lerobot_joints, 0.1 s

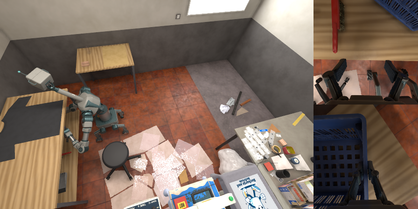R joints 77 -12 2 57 -24 -86 42, 767 -168 150, 29 -21 -93, -61 -79 -1, 10. L joints 64 56 -49 132 44 -89 56, 503 235 200, 34 -3 -94, -8 -100 0, 96. Torso joints 19. Base. Camera -340 1180 2041, -21 -50 -84, -95 32 5
{"right_j1.pos": 76.7, "right_j2.pos": -12.5, "right_j3.pos": 1.7, "right_j4.pos": 57.0, "right_j5.pos": -23.9, "right_j6.pos": -86.1, "right_j7.pos": 42.2, "right_grip.pos": 10, "left_j1.pos": 63.6, "left_j2.pos": 56.4, "left_j3.pos": -49.5, "left_j4.pos": 132.2, "left_j5.pos": 44.0, "left_j6.pos": -88.9, "left_j7.pos": 56.5, "left_grip.pos": 100, "t1.pos": 19.3, "forward.pos": 0.0, "left.pos": 0.0, "turn_left.pos": 0.0}

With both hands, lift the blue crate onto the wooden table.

{"right_j1.pos": 76.8, "right_j2.pos": -12.5, "right_j3.pos": 1.7, "right_j4.pos": 56.9, "right_j5.pos": -23.9, "right_j6.pos": -86.0, "right_j7.pos": 42.2, "right_grip.pos": 0, "left_j1.pos": 63.6, "left_j2.pos": 56.4, "left_j3.pos": -49.5, "left_j4.pos": 132.1, "left_j5.pos": 44.0, "left_j6.pos": -88.9, "left_j7.pos": 56.5, "left_grip.pos": 100, "t1.pos": 19.2, "forward.pos": 0.0, "left.pos": 0.0, "turn_left.pos": 0.0}
